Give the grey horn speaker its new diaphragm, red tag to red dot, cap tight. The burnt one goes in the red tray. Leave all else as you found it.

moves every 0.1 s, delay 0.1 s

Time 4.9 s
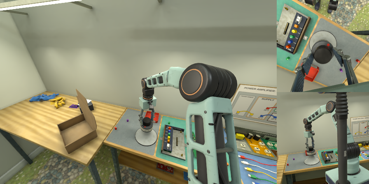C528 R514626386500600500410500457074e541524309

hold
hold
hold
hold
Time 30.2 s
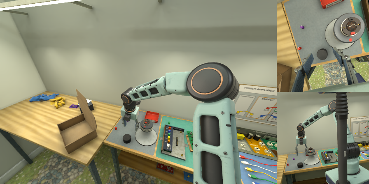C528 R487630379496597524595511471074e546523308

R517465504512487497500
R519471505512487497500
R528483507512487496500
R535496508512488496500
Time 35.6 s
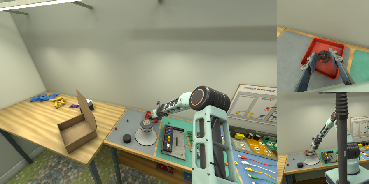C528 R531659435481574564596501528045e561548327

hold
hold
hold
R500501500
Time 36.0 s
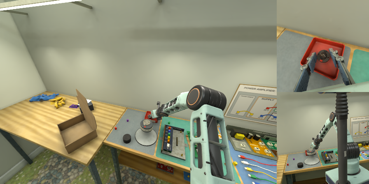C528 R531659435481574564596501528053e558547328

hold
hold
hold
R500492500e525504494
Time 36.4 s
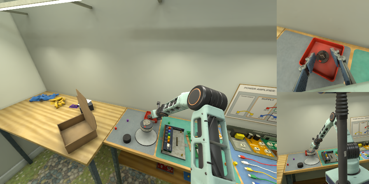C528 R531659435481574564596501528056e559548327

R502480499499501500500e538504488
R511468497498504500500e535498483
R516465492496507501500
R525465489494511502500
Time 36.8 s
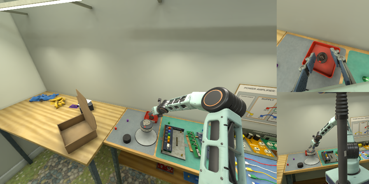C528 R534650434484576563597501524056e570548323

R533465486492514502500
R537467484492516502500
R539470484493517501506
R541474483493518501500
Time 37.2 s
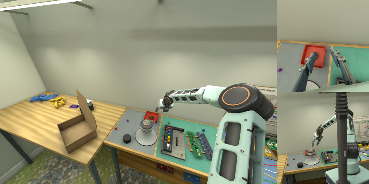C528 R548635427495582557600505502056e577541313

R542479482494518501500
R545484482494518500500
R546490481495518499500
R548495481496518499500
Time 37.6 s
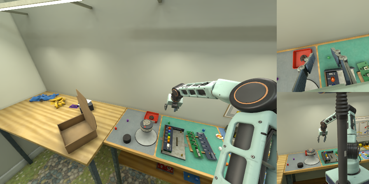C528 R567627420508587549597505475062e577534306

R550498479496518499500
R551499479497519498500
R549500479498519497500e501496494
R549500479498519497500
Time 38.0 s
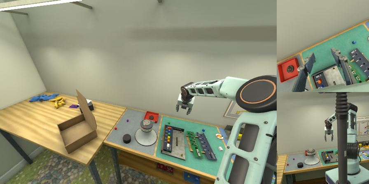C528 R588626410522589540586501449062e576531301

R550500479499518497500
R549501480500518496500
R548503479500518495500
R547508480501518495500
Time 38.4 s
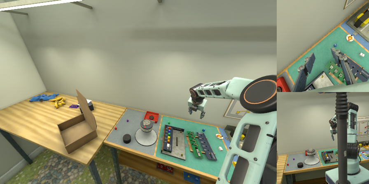C528 R610626401536588531569497428062e577530300

R544513482502518495500
R542519482502518495500
R540524483503517494500
R538529484504517493500
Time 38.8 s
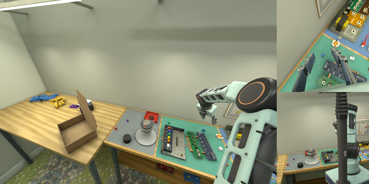C528 R630633393549584522546496412062e578532302

R536533484504517493500e505519518
R535533485504516493500
R533531486504514493500
R521526492504509495500
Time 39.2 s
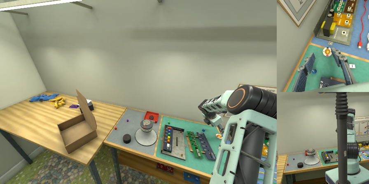C528 R646647386562578513523498403062e580540310

R509520496502504498500
R502510499
R500503500500500499500
hold
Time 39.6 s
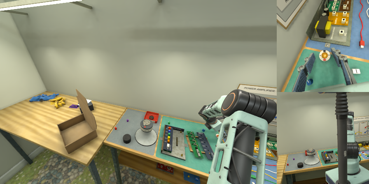C528 R650654385565576511517500401062e581545314

hold
R504504499
R507508499
R506511499
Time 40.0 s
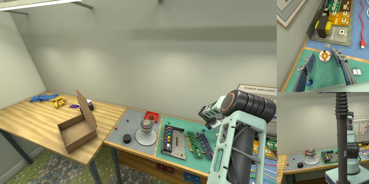C528 R651655384565575511517500401062e581546315

R502511500
R500510500
R500510500
hold
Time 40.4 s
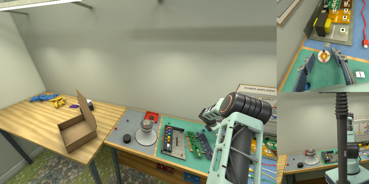C528 R652660384565575511517500401062e582549316

hold
hold
R500500500500500500480
hold
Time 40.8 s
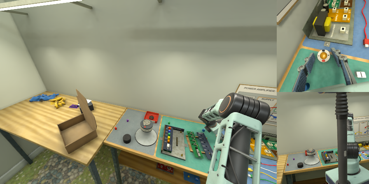C528 R652661384565575511517500401061e582550317

hold
hold
hold
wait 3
R497490500
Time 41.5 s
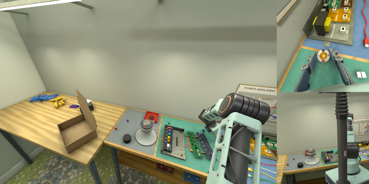C528 R652661384565575511517500401045e582550317

R492481500500499501500
R475478500499494503500
R460482500498490504500e489473484
R452483500498489503500e486473484
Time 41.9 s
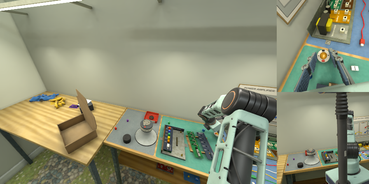C528 R644654384562577514523499403045e579543314

R450483501497488504500
R449484501497487504500
R448484501498487504500
R447483501499487503500
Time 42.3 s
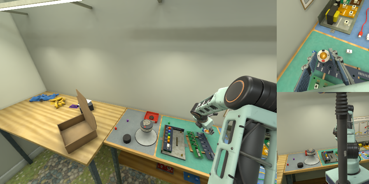C528 R622646384555580523541498409045e572532306

R448483501499487503500
R447483501499487503500
R449484500499488502500
R448484501500487502500
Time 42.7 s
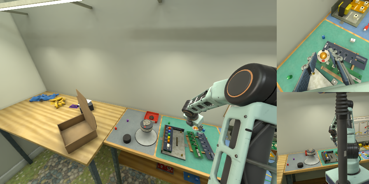C528 R599639384547582532558499419045e563522299

R449484501500487502500e486487482
R449483501500487502500e486488482
R449483501501487501500e484488482
R447483501501486500500
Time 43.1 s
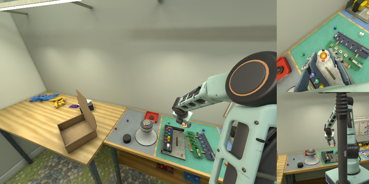C528 R577631384538583541573500432045e556516291

R447483501501486500500
R448483501501487500500
R449483500502487500500
R449483500502487500500
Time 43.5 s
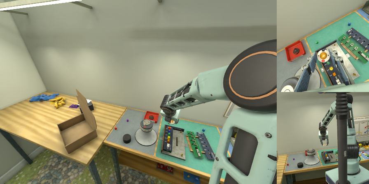C528 R554624384530582550585501448045e548511284

R449484501503487499500
R448486501503487499500
R447489501503487499500
R449496500504488498500
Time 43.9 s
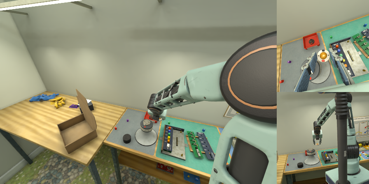C528 R531617384520579558594501466045e541509278

R455504501504489498500
R469508501503492499500
R483509501501496500500
R494508500
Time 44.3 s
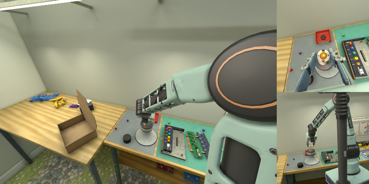C528 R515619384514575564598500479045e538509281

R498506500
R500504500
R501503500
Re504501502
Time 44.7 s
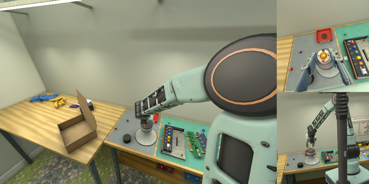C528 R514621385513576564598500479045e538510283

hold
hold
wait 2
R500501499
R499502499
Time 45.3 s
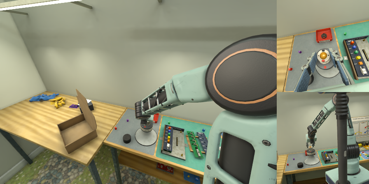C528 R514621384513576564598500479045e539510284

R499504499
R500505500
R500506500
R500506500
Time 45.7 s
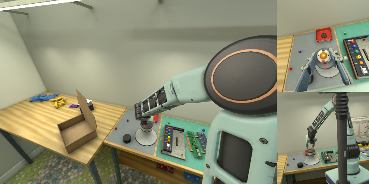C528 R514623384514576564598500479045e539511285

R500506500
R500498500
hold
hold
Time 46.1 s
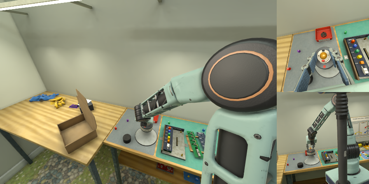C528 R514624384514576564598500479045e540511286

hold
hold
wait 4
R500501500
R500503500
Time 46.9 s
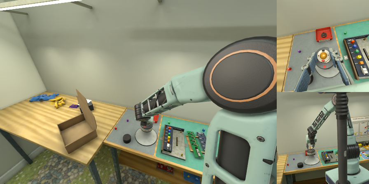C528 R514623384513576564598500479045e540511285

R500505500
R500505500
R500504500
R500500500
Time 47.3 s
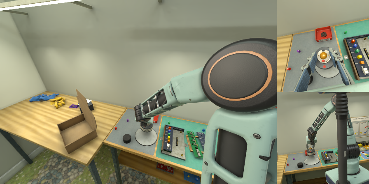C528 R514625384514576564598500479045e540512287

hold
hold
hold
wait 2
R500500500500500500511
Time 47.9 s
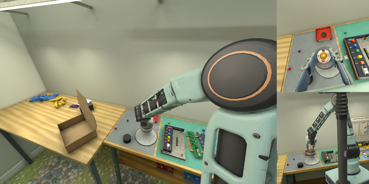C528 R514625384513576564598500479045e540512287

hold
hold
hold
R500500500500499500520
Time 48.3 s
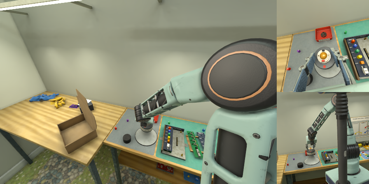C528 R514625384513576564598500479056e540512287

R499493499
R498484499499500500500
R491478498495503502500
R480477496490505505500e504499496
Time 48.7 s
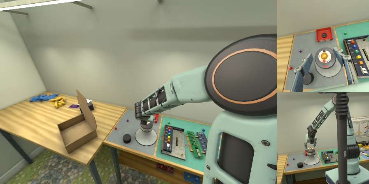C528 R513621384513576563598500479076e539510284

R468485494487506507500
R461497492485506508500
R460509492485506507500
R465518493486506506500
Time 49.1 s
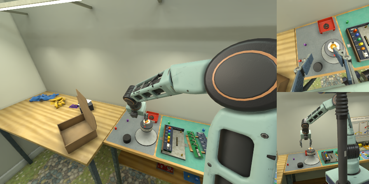C528 R499615381510588546595505470076e541512288

R472528494486507506500
R479536496485507506500
R481541497486507506500
R482543497486507505500
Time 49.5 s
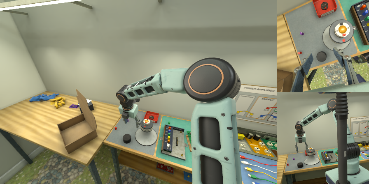C528 R487628379506597524591505459076e541521305

R482542496486507504500
R484539496486507504500
R488532497490505503500
R494524498495502502500
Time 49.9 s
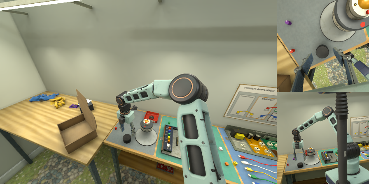C528 R480646377501600503586500449076e539536322

R498513499
hold
hold
R500499500500500500500
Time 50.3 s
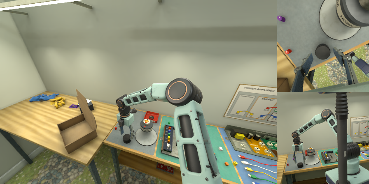C528 R479651377500600500586500448076e538541326

hold
R500503500
R499510500
R499517500
R499518499
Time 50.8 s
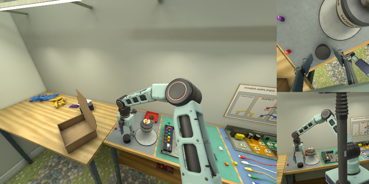C528 R478653377500600500586500448076e538541327

R500516499e501509506
R500508500
hold
hold
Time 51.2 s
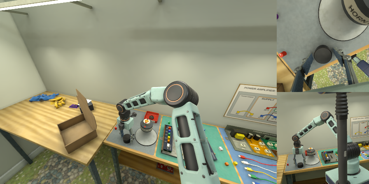C528 R478659377500600500586500448076e538545329

R500500500500500500469
hold
hold
hold
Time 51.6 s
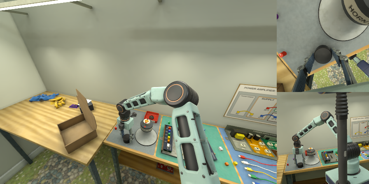C528 R478659377500600500586500448058e538545329

hold
hold
hold
hold
R501490501
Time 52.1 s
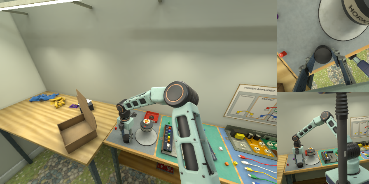C528 R478659377500600500586500448057e538545329

R502479501
R506467502500496500500
R511461503499491500500
R515456504499489500500
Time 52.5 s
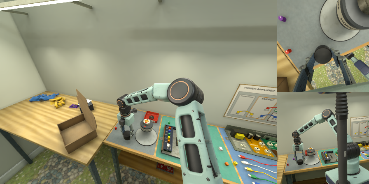C528 R480648378500600501588500452056e539541326

R516454504499488500500
R517452504500488500500
R517454504500488500500
R517453505499487500500
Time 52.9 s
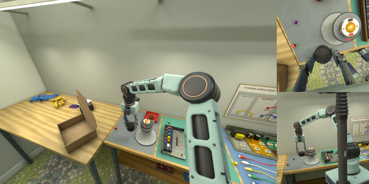C528 R487628379500600501595500469056e546534319

R520458505499487500500
R531474508500488500500e519497493
R542492511500488500500
R545504512499489500500
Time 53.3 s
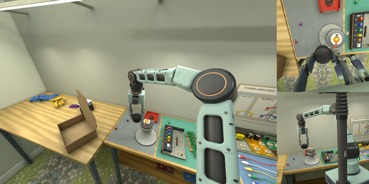C528 R499613382500600501599500488056e552530314

R539508511499490499500
R526509507500493499500
R514508504
R505505501500499500500
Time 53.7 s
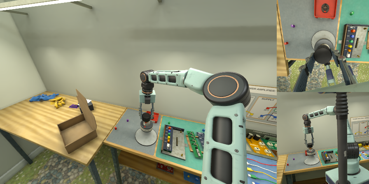C528 R513616386500600500600500501056e560532314

R501502500500499500500
hold
hold
R499507500
R499513500
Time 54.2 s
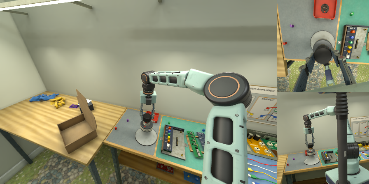C528 R514617386500600500600500502056e561533314

R500514500
R500511499
R500508500
R500507500
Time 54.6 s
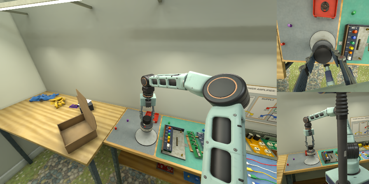C528 R514622386500600500600500501056e562534315

hold
hold
hold
R499500500500512500500
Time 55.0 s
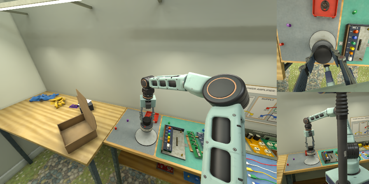C528 R514624386500600500600500501056e562534315

R499501500500525500500
R499501500500538500500
R499501500501548500500
R499501500501554499500
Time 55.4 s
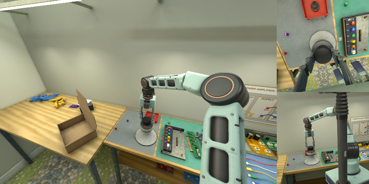C528 R514624386500600500595500468056e559532314

R499501500500555499500
R499501500500556500500e487493496
R499501500500555500500
R499501500500554500500
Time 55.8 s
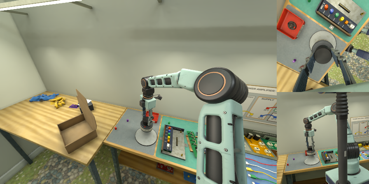C528 R514624386500600500541500409056e553528312

R499501500500555499500
R499501500500555499500
R499501500500555500500
R499501500500555500500
